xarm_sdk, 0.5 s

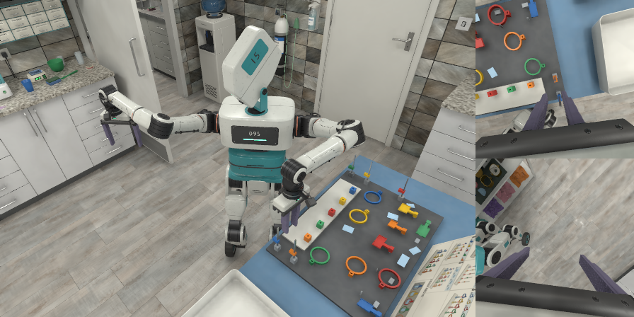R 170 -603 234, 0 0 -100, 0 -100 0, 128. L 531 165 189, 1 2 -100, 76 -65 0, 36. Base. Camera 1230 126 1079, -75 -14 -64, -15 99 -5
right.set_servo_cartesian([170.3, -602.8, 234.0, -180.0, 0.0, 0.0])
right.set_gripper_position(850)
left.set_servo_cartesian([530.7, 165.0, 189.0, -179.7, -1.1, 49.6])
left.set_gripper_position(239)
base.move(0.0, 0.0, 0.0)

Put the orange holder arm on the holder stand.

right.set_servo_cartesian([170.1, -602.9, 234.0, -180.0, 0.0, 0.0])
left.set_servo_cartesian([555.1, 184.4, 176.0, -180.1, -1.7, 53.4])
base.move(-0.2, 0.0, 0.0)
